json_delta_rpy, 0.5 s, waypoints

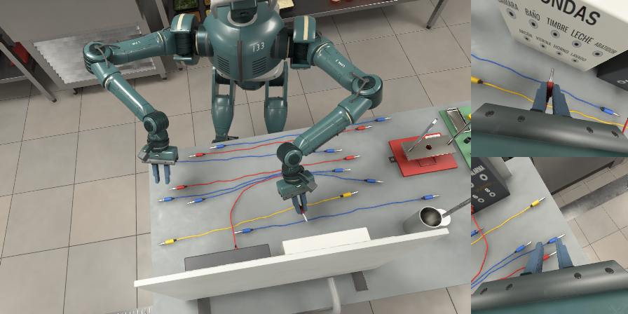R 555 -233 123, 58 -1 -82, 0 -100 1, 24. L 604 238 90, 51 27 -82, 46 -89 -1, 12. Base. Camera 949 135 1125, -44 -11 -89, -11 99 -7

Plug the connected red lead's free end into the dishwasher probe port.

{"right": {"position": {"x": 0.7, "y": -0.2, "z": -0.7}, "rotation": {"roll": 0.1, "pitch": 0.1, "yaw": -0.2}}, "left": {"position": {"x": 38.9, "y": -27.0, "z": -38.9}, "rotation": {"roll": -0.1, "pitch": -0.2, "yaw": -12.1}, "grip": 0.00}}
